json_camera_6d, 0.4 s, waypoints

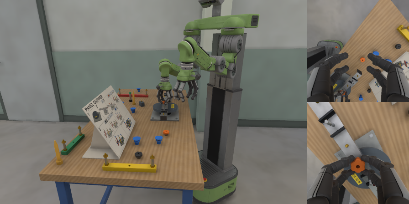R 81 0 1347, 2 95 32, -81 -18 56, 14, tips 19 -15 145, 18 15 145, -18 14 146, -18 -14 145. L 167 -23 997, 2 94 33, -85 19 -50, 46, tips 18 31 146, 18 -31 146, -18 -31 146, -18 31 146. Base. Camera 572, -2 -94 -33
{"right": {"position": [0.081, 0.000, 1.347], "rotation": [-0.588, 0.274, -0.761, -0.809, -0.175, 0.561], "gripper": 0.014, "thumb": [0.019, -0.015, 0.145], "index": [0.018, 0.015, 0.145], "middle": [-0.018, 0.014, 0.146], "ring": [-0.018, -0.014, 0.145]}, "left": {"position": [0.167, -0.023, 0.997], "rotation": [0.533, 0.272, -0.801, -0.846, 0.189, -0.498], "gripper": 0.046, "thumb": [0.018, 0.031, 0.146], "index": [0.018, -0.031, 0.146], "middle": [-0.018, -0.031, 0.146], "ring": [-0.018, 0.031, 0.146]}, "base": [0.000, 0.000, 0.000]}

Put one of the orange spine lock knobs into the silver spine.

{"right": {"position": [0.081, 0.002, 1.348], "rotation": [-0.672, 0.254, -0.696, -0.740, -0.205, 0.640], "gripper": 0.000, "thumb": [0.017, 0.006, 0.135], "index": [0.021, -0.015, 0.129], "middle": [-0.015, -0.012, 0.132], "ring": [-0.015, 0.014, 0.131]}, "left": {"position": [0.167, -0.023, 0.997], "rotation": [0.533, 0.272, -0.801, -0.846, 0.191, -0.498], "gripper": 0.046, "thumb": [0.018, 0.031, 0.146], "index": [0.018, -0.031, 0.147], "middle": [-0.018, -0.031, 0.147], "ring": [-0.018, 0.031, 0.147]}, "base": [0.000, 0.000, 0.000]}
